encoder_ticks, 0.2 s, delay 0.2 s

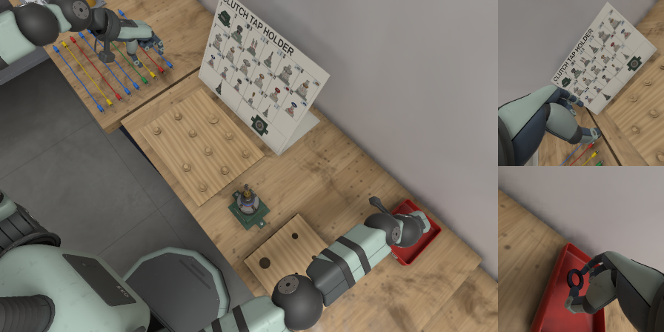R joints 99 26 36 25 40 -22 -36, 696 -465 33, 1 0 -100, 85 -52 1, 18, tips 14 18 91, 14 59 92, 5 38 53, -8 36 47. L joints 162 24 12 87 22 -38 -35, 566 284 284, 0 -1 -100, -98 19 0, 31, tips 13 -9 104, 13 -70 105, 6 -36 62, -8 -34 56. Torso joints 638. Base. Camera 325 -253 847, 28 26 -93, 63 -77 -3
3175,2339,2461,2328,2506,1800,1637,18,14,18,91,14,59,92,5,38,53,-8,36,47,3890,2325,2183,3039,2293,1618,1652,31,13,-9,104,13,-70,105,6,-36,62,-8,-34,56,638,0,0,2048

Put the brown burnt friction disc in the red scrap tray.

3159,2338,2462,2323,2494,1805,1644,3,14,28,87,16,48,88,5,38,53,-8,36,47,3890,2325,2183,3039,2293,1618,1652,31,13,-9,104,13,-70,105,6,-36,62,-8,-34,56,638,0,0,2048
